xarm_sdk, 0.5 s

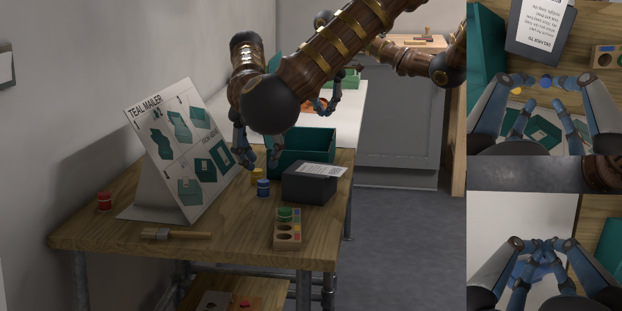R 699 -405 95, 0 0 -100, 33 94 0, 6, tips 0 -14 178, 12 -1 178, 1 11 178, -11 -2 178. L 556 160 103, -5 -14 -99, -97 26 1, 55, tips 0 37 179, 38 0 179, 0 -38 179, -37 0 179. Base. Camera -350 1472 600, 58 -76 -29, -80 -60 -2
right.set_servo_cartesian([699.4, -404.9, 94.7, 179.9, -0.2, 160.7])
right.set_gripper_position(24)
right.move_thumb(0.0, -13.7, 177.9)
right.move_index(11.9, -0.7, 178.0)
right.move_middle(0.7, 11.4, 177.9)
right.move_ring(-11.3, -1.6, 178.1)
left.set_servo_cartesian([556.2, 160.3, 103.0, 179.3, -8.8, -104.8])
left.set_gripper_position(241)
left.move_thumb(0.0, 37.4, 178.7)
left.move_index(37.6, -0.1, 179.2)
left.move_middle(-0.1, -37.6, 179.2)
left.move_ring(-37.4, -0.1, 178.8)
base.move(0.0, 0.0, 0.0)

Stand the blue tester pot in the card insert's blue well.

right.set_servo_cartesian([698.7, -404.5, 95.6, 179.8, -0.1, 160.7])
right.set_gripper_position(0)
right.move_thumb(0.0, -11.9, 176.9)
right.move_index(8.9, -0.7, 176.6)
right.move_middle(2.4, 8.5, 176.7)
right.move_ring(-8.8, -2.0, 176.6)
left.set_servo_cartesian([557.0, 160.0, 91.7, 180.1, -9.0, -104.9])
left.move_thumb(0.0, 37.1, 179.2)
left.move_index(37.7, -0.1, 179.3)
left.move_middle(-0.1, -37.6, 179.3)
left.move_ring(-36.9, -0.1, 178.9)
base.move(0.1, 0.1, 0.0)
